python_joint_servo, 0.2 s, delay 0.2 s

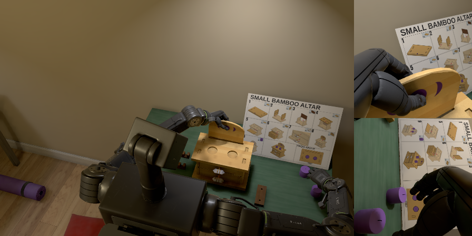R joints 28 78 -51 76 -44 26 78, 521 -513 114, 43 -21 -88, 63 76 13, 58, tips 12 4 104, 18 75 105, 3 75 105, -10 75 102, -23 77 91. L joints 54 9 -51 80 42 -53 53, 618 -103 249, -1 -62 -78, -98 16 -12, 4, tips 13 -29 104, 18 -46 106, 3 -45 105, -11 -41 102, -23 -42 92. Torso joints 776. Base. Camera -415 -268 1342, 66 25 -70, 30 -95 -6
right.servo_j([0.488, 1.356, -0.896, 1.329, -0.766, 0.454, 1.356])
right.gripper.move(0.058)
right.move_thumb(0.012, 0.004, 0.104)
right.move_index(0.018, 0.075, 0.105)
right.move_middle(0.003, 0.075, 0.105)
right.move_ring(-0.010, 0.075, 0.102)
right.move_little(-0.023, 0.077, 0.091)
left.servo_j([0.941, 0.162, -0.888, 1.402, 0.725, -0.923, 0.927])
left.gripper.move(0.004)
left.move_thumb(0.013, -0.029, 0.104)
left.move_index(0.018, -0.046, 0.106)
left.move_middle(0.003, -0.045, 0.105)
left.move_ring(-0.011, -0.041, 0.102)
left.move_little(-0.023, -0.042, 0.092)
torso.move(0.776)
base.move(0.000, 0.000, 0.000)

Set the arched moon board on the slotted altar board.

right.move_index(0.017, 0.074, 0.105)
right.move_middle(0.003, 0.074, 0.105)
right.move_little(-0.023, 0.076, 0.091)
left.servo_j([0.926, 0.162, -0.896, 1.406, 0.698, -0.903, 0.928])
left.gripper.move(0.000)
left.move_thumb(0.014, -0.041, 0.100)
left.move_index(0.017, -0.036, 0.102)
left.move_ring(-0.010, -0.039, 0.101)
left.move_little(-0.023, -0.043, 0.092)
